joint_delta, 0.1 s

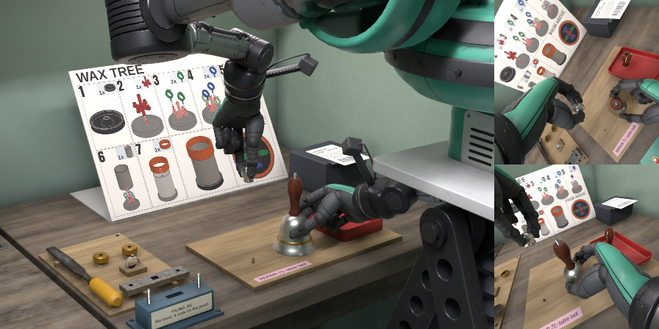R joints -13 -2 -15 90 -19 -17 80, 452 -43 51, 46 65 -61, 82 -57 1, 42, tips 16 18 124, 24 74 125, 7 77 125, -10 43 56, -22 42 51. L joints 71 22 -95 78 57 -58 45, 508 16 147, -22 9 -97, -91 34 23, 17, tips 15 -30 124, 24 -62 125, 6 -64 125, -9 -41 58, -21 -40 52. Torso joints 462. Base. Camera -596 724 602, 80 -51 -32, -54 -84 0

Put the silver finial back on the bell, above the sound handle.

R503498502489498502500485t496516497i499493499m499490498r500500500l501499500 L500465529532423333836485t500491498i499505498m500504499r499499499l500499499 B500500500
